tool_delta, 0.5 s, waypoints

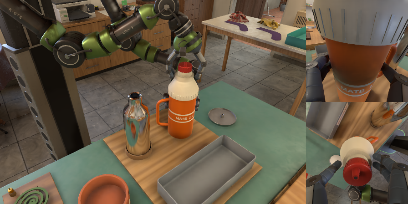R 108 373 680, 0 100 0, -97 -1 22, 74, tips 0 -46 145, 12 45 147, -12 45 147. L 106 517 684, -5 19 -98, -100 0 5, 96, tips 0 55 145, 12 -58 146, -12 -58 146. Base. Camera 1520, -1 59 81, 100 1 0

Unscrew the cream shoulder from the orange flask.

R502500501501500536502t500499500i500501500m500501500 L499501502529499494485t500473498i500524500m500524500 B500500500
